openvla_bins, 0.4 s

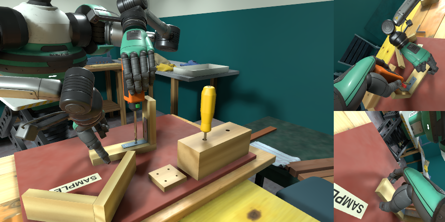R -167 102 545, 29 81 51, -59 -27 76, 62, tips 15 8 125, 24 85 126, 6 85 125, -10 40 66, -21 39 59. L -82 -62 541, 5 93 36, -11 -35 93, 30, tips 33 -28 123, 18 -78 125, 3 -70 125, -13 -68 122, -28 -71 109. Base. Camera 312, 0 -94 -33

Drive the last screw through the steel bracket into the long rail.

128 128 128 128 128 128 166 128 128 128 128 128 128 128 128 128 128 128 128 128 128 128 128 128 128 128 128 128 42 128 128 128 128 128 128 128 128 128 128 128 128 128 128 128 128 128 128
